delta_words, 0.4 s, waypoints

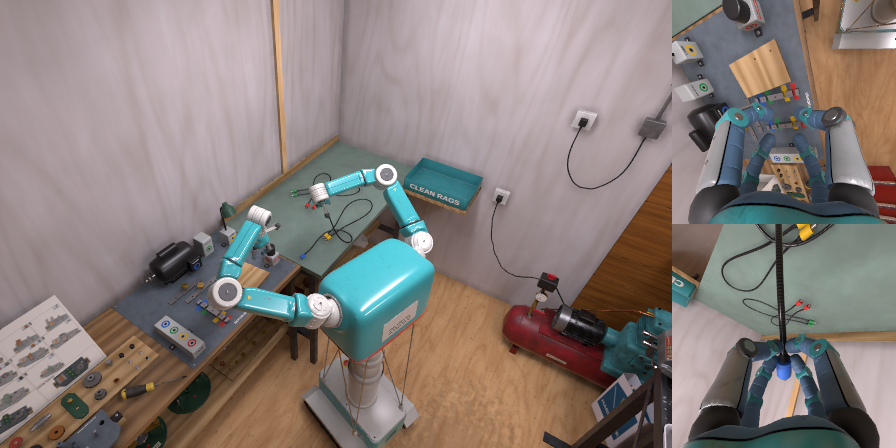R -24 1089 1433, 5 70 71, -91 -25 32, 14, tips 0 -10 122, 11 0 122, 0 18 124, -18 0 124. L -271 1072 1066, -16 97 18, 98 18 -7, 34, tips 0 24 123, 23 0 123, 0 -24 123, -24 0 123. Base. Camera 2226, 2 65 76, 100 -4 0

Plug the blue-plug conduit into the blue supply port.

R left 8 up 56 away 4 tipaway 11 cw 22 tipleft 31 close 14t500521486i470500477m500463474r537500473 L right 0 tipaway 0 close 1t500500500i500500500m500500500r500500500 B499500500
